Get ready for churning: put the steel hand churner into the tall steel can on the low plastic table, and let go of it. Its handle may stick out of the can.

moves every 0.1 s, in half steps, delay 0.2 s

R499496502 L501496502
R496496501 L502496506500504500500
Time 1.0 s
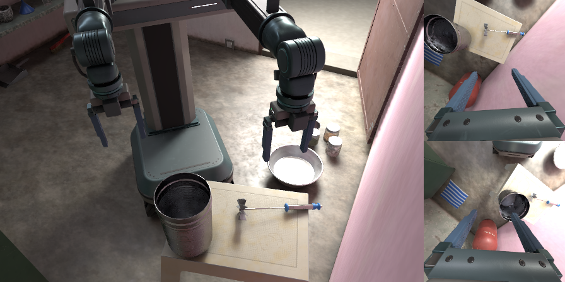C545 R440639395499600500596501528080e434576419 L535639381500600501596500528080e528576405

R489496499500502500500 L507496510501510502500
R480496498500504500500 L514496517500520506500
R472496496500506500500 L520496523500530508500
R467496494500506500500 L525496528500536508500
R467496494500508500500 L526496530500536508500
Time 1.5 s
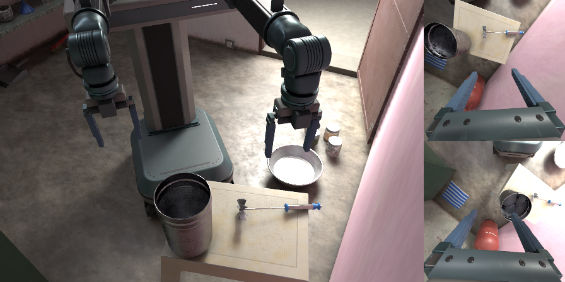C545 R437639394499600500597501526080e432576419 L537639383497600501599503517080e531576406

R467496494500508500500 L526494530499536509500
R467496494498506501500 L526494530497536509500
R469496495498506501500 L526494530497536509500
R479496498 L526494530497536509500
R487496500500502500500 L525494528495536510500
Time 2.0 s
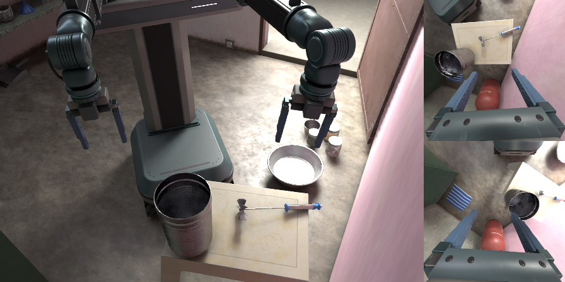C545 R428639392499600500598501520080e425576417 L544639391489599502598511483080e541576412

L526494530495536510500
L524492530495536510500
L526492530492536509500
L525492528490536509500
L525492528490534509500
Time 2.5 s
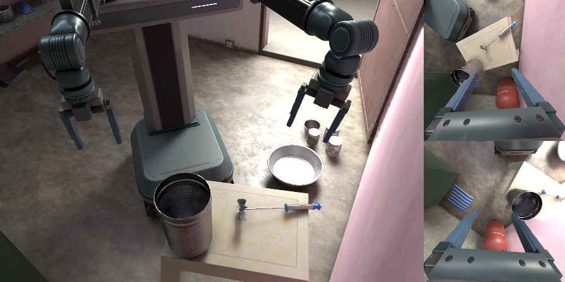C545 R426639392499600500598501518080e422576417 L551638398481598503585518451080e552576419

L525492528490534509500
L526492530490534507500
L525492528488534508500
L525490528488536508500
L525490528488534508500
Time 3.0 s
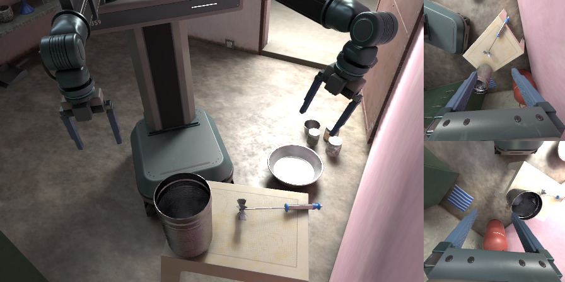C545 R426639392499600500598501518080e422576417 L558637405473596501564519425080e562576426

L525490528486534509500
L525492528486534509500
L525490528485532507500
L525490526483532507500
L525490526481532508500
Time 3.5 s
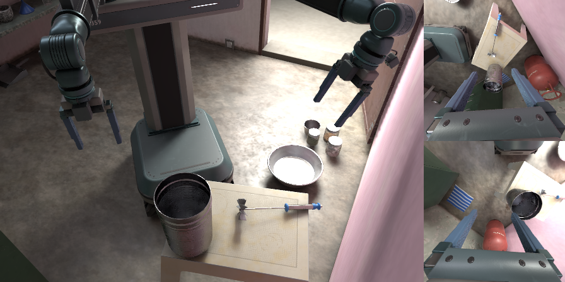C545 R426639392499600500598501518080e422576417 L565635412465594499535512407080e572576433

L520490523485528507500
L514492519489520504500
L507494510492512502500
hold
hold
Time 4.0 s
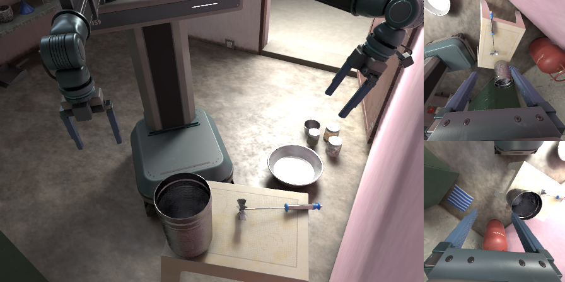C545 R426639392499600500598501518080e422576417 L570633418459591496511500401080e580576440

hold
hold
L499498502
R499498502
hold
L499496502
L499496502
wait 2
R499500502 L498500501
R499506502e499510498 L498506501e499510498
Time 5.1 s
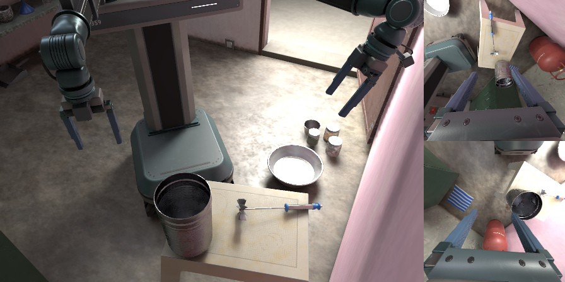C545 R426639392499600500598501518080e422576417 L570633418459591496511500401080e581576441

R498514501e499518498 L499514502e499518498
R498522501e499524498 L501520502e502524499
R499528502e501530498 L501528502e501530498
R501534502e501538498 L499534502e499538498
R501540502e501540498 L499540502e498540499
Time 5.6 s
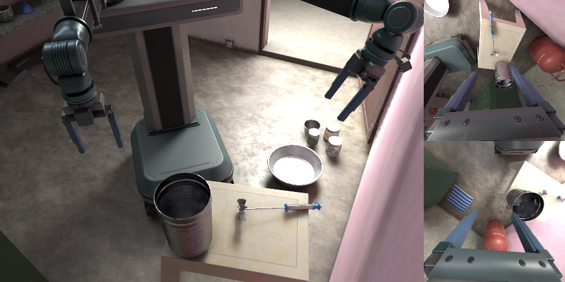C545 R426643392499600500598501518080e422579417 L570638418459591496511500401080e581579441

R498544501e499544498 L498544501e497544497
R498550501e499544498 L500550500e495544497
R498554501e499544498 L498554501e493544498
R501556502e501544498 L499554502e493544498
R501554502e500544500 L499550502e499544498
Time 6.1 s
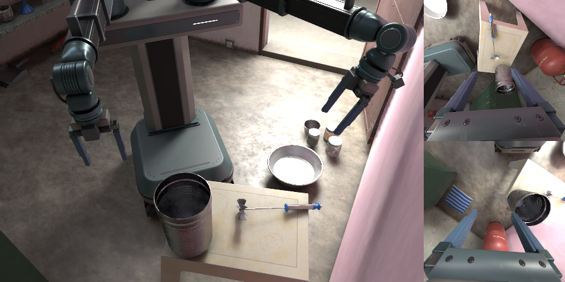C545 R426655392499600500598501518080e422591417 L570650418460592496511500401080e580591441

R499554502e499544498 L501550502e501544498
R499554502e499544498 L501550502e501544498
R498556501e499544498 L499552502e498544499
R500554500e501544498 L498550501e498544499
R498554501e499544498 L498550501e499544498
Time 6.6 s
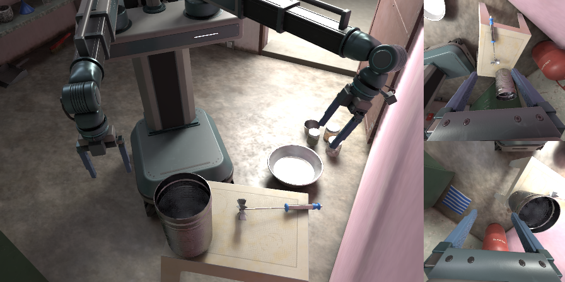C545 R426667392499600500598501518080e422603417 L570662418460592496511500401080e580603441

R499556502e499544498 L501552502e499544498
R499556502e499544498 L499552502e499544498
R501556502e501544498 L498552501e499544498
R500554500e501544498 L498550501e501544498
R500554500e499544498 L501550502e501544498
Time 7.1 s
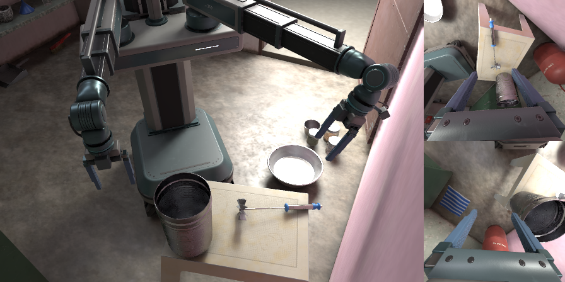C545 R426680392499600500598501518080e422616417 L570675418461592496511500401080e580616441

R499556502e499544498 L501552502e499544498
R499556502e499544498 L501552502e499544498
R498556501e499544498 L498552501e498544499
R500552500e499544498 L498548501e499544498
R500554500e501544498 L498550501e499544498
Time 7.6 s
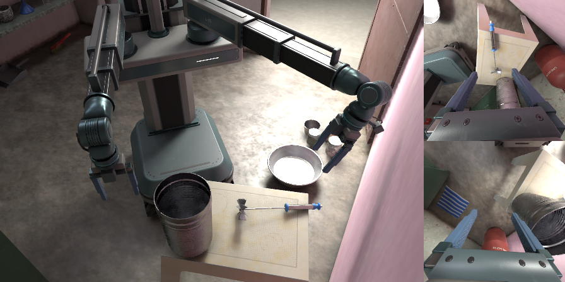C545 R426692392499600500598501518080e422628417 L570687418461592496511500401080e580628441

R501554502e499544498 L501550502e499544498
R499554502e500544500 L501550502e499544498
R499556502e499544498 L501552502e498544499
R498556501e499544498 L500552500e499544498
R500554500e499544498 L498548501e499544498
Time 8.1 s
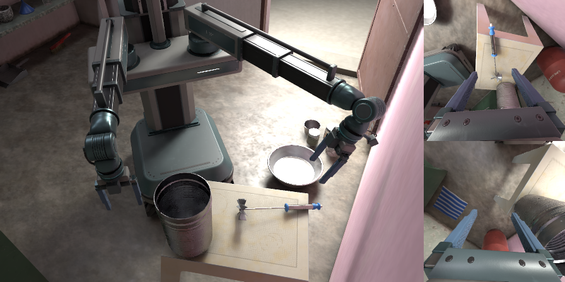C545 R426705392499600500598501518080e422641417 L570700418460592496511500401080e580641441

R500554500e501544498 L498550501e499544498
R501554502e499544498 L501550502e499544498
R499554502e499544498 L501550502e499544498
R498554501e499544498 L499550502e499544498
R498554501e499544498 L498550501e499544498
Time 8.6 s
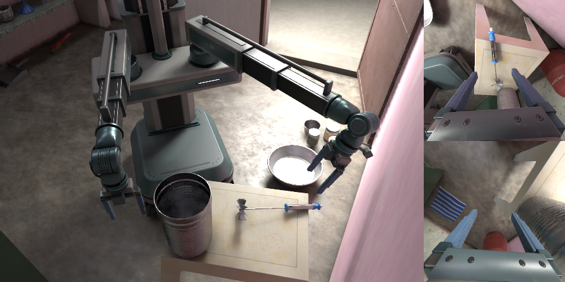C545 R426717392499600500598501518080e422653417 L570712418460592496511500401080e580653441

R500554500e499544498 L500550500e499544498
R501554502e501544498 L500550500e499544498
R501552502e499544498 L501548502e500544500
R498546501e499544498 L499542502e504544499
R498540501e499542498 L499536502e506542500
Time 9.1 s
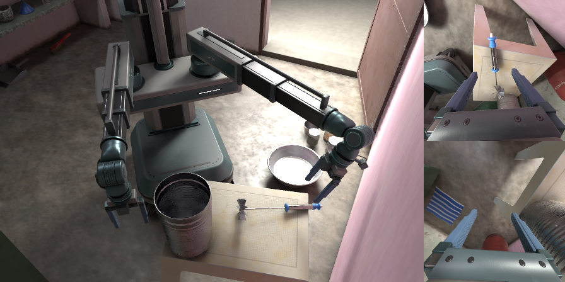C545 R426730392499600500598501518080e422666417 L570725418460592496511500401080e580666441

R500528500e499532498 L500526500e504532499
R501516502e501520498 L500516500e501520498
R500508500e499512498 L500508500e499512498
hold
hold
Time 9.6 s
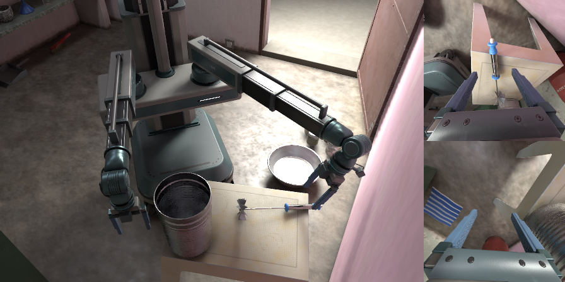C545 R426739392499600500598501518080e422675417 L570733418459591496511500401080e581675441

R499496502
hold
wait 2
R500506500e499508498 L499504502e499508498
R500520500e499524498 L499520502e499524498
R500538500e499538498 L500538500e498538499
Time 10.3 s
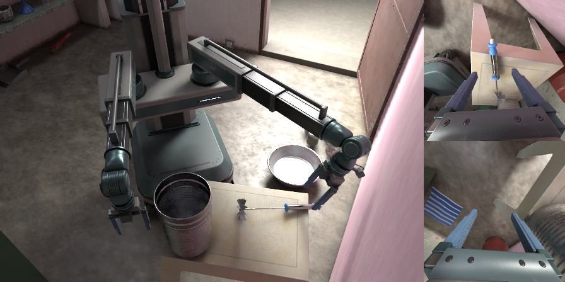C545 R426739392499600500598501518080e422676417 L570733418459591496511500401080e581676441

R500548500e499544498 L500548500e497544497
R499548502e500546500 L500548500e498546499
R499540502e500544500 L499540502e502544499
R500526500e499530498 L499524502e502530499
R500508500
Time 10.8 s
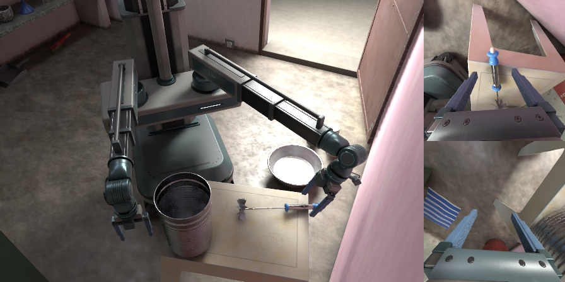C545 R426750392499600500598501518080e422686417 L570744418459591496511500401080e581686441

L500496500
hold
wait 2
L500498500500500500460
L500498500501502498460
L502500499501502496460
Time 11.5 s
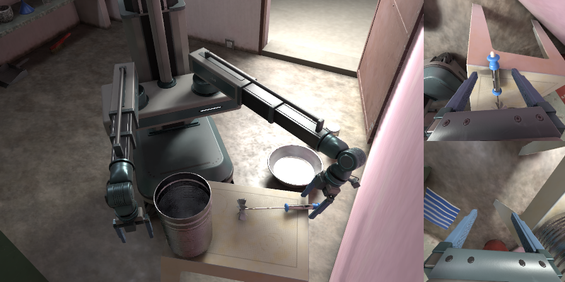C545 R426752392499600500598501518080e422689417 L570747418459591496511500401080e581689441

L502500499501502496500
hold
L500498500499502498460
L500498500499502498460
L500496500500500500460
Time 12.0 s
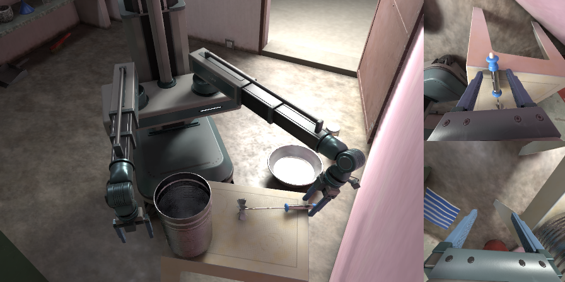C545 R426752392499600500598501518080e422689417 L571747418461592497509500400047e580689440

hold
L499496502500500500500
hold
hold
hold
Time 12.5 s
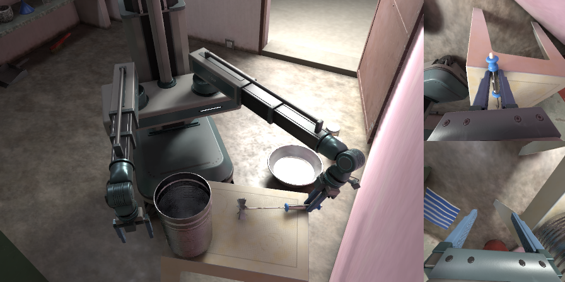C545 R426752392499600500598501518080e422689417 L571748418462592497509500400018e580689440

hold
R500490500 L500490500
R500482500e499486498 L500482500e502486499
R498474501e499478498 L500474500e502478499
R499468502e499472498 L501468502e502472499
R501462502e500464500 L499460502e502464499
R500454500e501460498 L499454502e502460499
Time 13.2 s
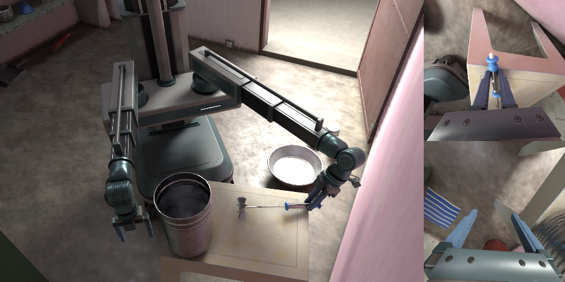C545 R426750392499600500598501518080e422687417 L571745418462592497509500400018e580687440

R500448500e499456498 L500446500e504456499
R498442501e499456498 L500442500e508456498
R498438501e499456498 L500438500e508456500
R498438501e499456498 L498438501e506456500
R501440502e500456500 L498442501e502456499
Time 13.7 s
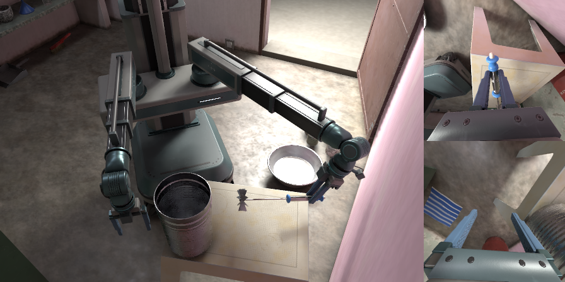C545 R426738392499600500598501518080e422676417 L571734418461592497509500400018e580676440

R501440502e502456499 L498442501e502456499
R501440502e499456498 L500442500e502456499
R500440500e499456498 L501442502e502456499
R498438501e499456498 L501440502e504456501
R498438501e499456498 L498440501e504456499
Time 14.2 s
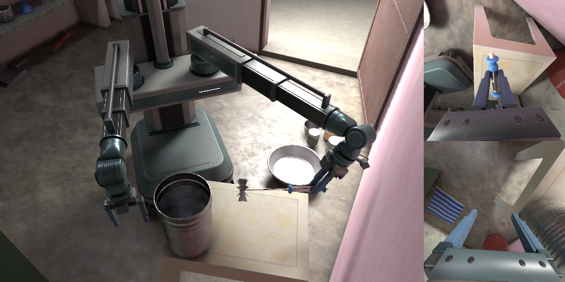C545 R426726392499600500598501518080e422663417 L571721418460592497509500400018e581663440

R498440501e499456498 L498442501e501456498
R500440500e501456498 L498442501e500456500
R501440502e501456498 L501442502e502456499
R501440502e500456500 L500442500e504456499
R499438502e499456498 L500440500e504456499
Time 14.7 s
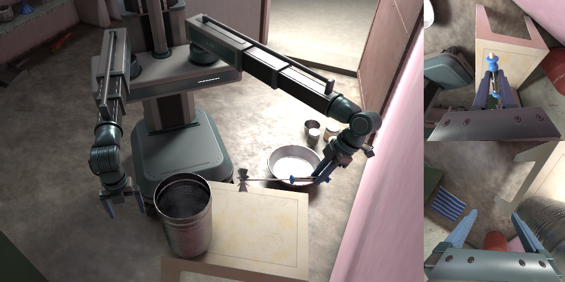C545 R426713392499600500598501518080e422650417 L571708418460592497509500400018e581650440

R498438501e499456498 L498440501e502456499
R498438501e499456498 L499440502e502456499
R500438500e501456498 L499440502e502456499
R501440502e501456498 L501442502e502456499
R501440502e499456498 L500442500e502456499
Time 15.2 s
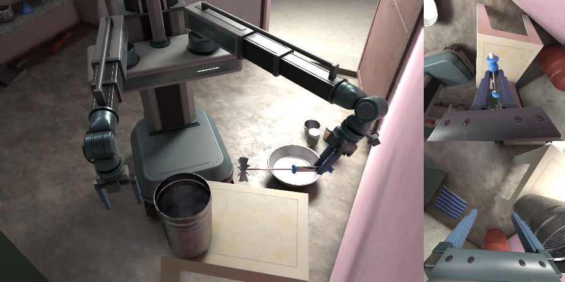C545 R426701392499600500598501518080e422638417 L571696418460592497509500400018e581638440

R498438501e499456498 L500440500e502456499
R498438501e499456498 L498440501e502456499
R498438501e499456498 L499440502e502456499
R501438502e499456498 L499442502e502456499
R501440502e499456498 L499442502e502456499
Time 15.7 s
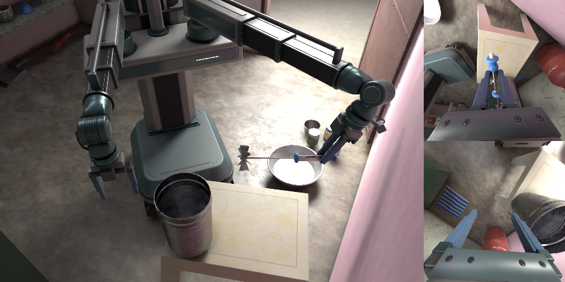C545 R426688392499600500598501518080e422626417 L571683418460592497509500400018e581626440

R499440502e499456498 L498442501e502456499
R498440501e499456498 L500442500e501456498
R498442501e499456498 L500444500e501456498
R500446500e501456498 L499448502e498456499
R499452502e499456498 L499454502e494456500
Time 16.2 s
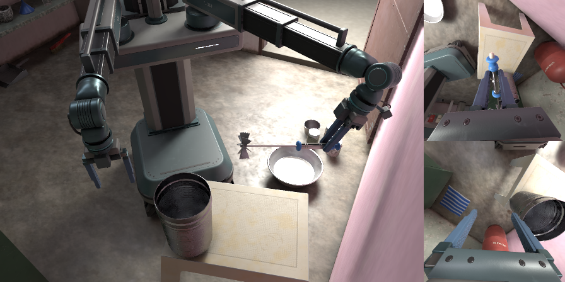C545 R426676392499600500598501518080e422613417 L571671418460592497509500400018e581613440

R499462502e499466498 L498464501e498466499
R499474502e499478498 L498474501e499478498
R500486500e501488498 L499484502e502488499
hold
hold
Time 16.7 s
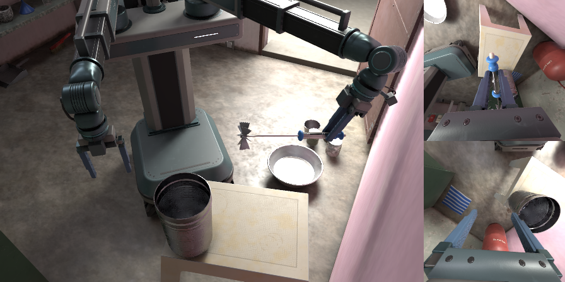C545 R426666392499600500598501518080e422603417 L571661418462592497509500400018e580603440

L500496500
hold
hold
L499500502500500494500
L501508502500500485500
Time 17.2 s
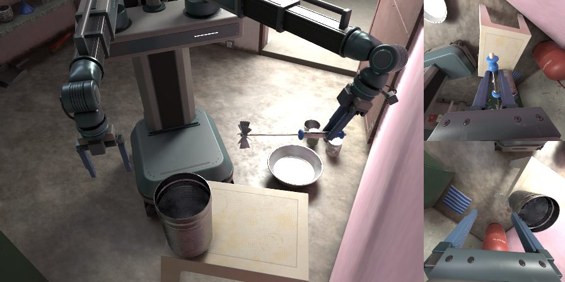C545 R426665392499600500598501518080e422602417 L571661418462592497509500400018e580602440

L498514501501500475500
L498514499500502466500
L495512497497504463500
L491506499497506461500
L489500497495508462500
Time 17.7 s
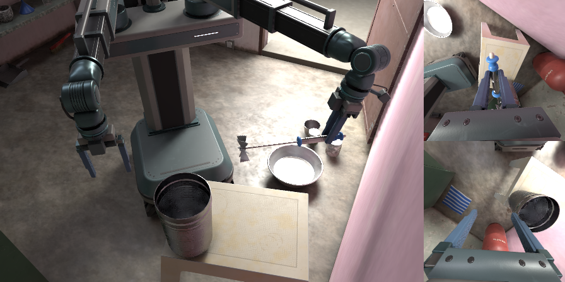C545 R426665392499600500598501518080e422602417 L571664417481598497507499400018e570602440

L488494495493510464500
L486490494493512464500
L481484493493512464500
L479478494491514465500
L477474494490514467500
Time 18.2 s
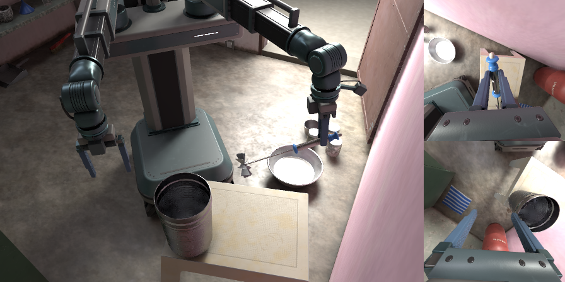C545 R426665392499600500598501518080e422602417 L568664416516598492497492400018e549602443

L474470491490516467500
L472466490490518467500
L467462489490520467500
L465460490489520470500
L463458488487520471500
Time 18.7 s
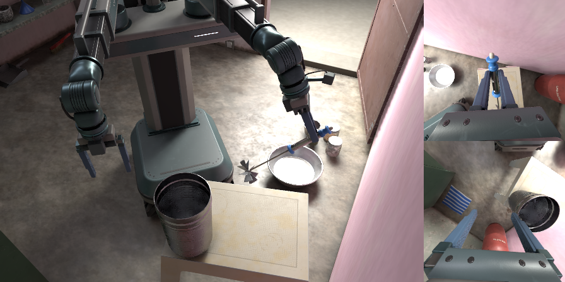C545 R426665392499600500598501518080e422602417 L561658413543588479479487403018e528602449

L459454488487522471500
L452452487487522472500
L450452486487524472500
L447450485488524474500
L443448484488526474500
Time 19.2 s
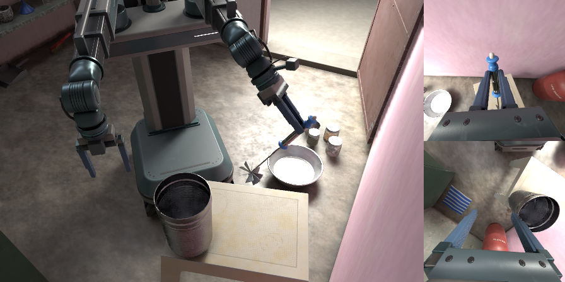C545 R426665392499600500598501518080e422602417 L550647410559570460456485411018e510602458

L436448484486526475500
L430448482487528477500
L423450480487528479500
L414452480489530478500
L406452479489530478500
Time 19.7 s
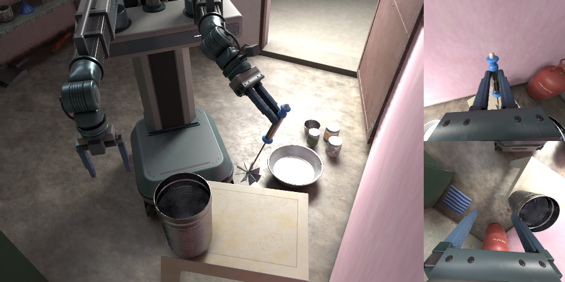C545 R426665392499600500598501518080e422602417 L533634405560550438433489426018e495602468

L399456479488530481500
L392460477489530485500
L389466478491530486500
L386472476493528490500
L387478478493526492500
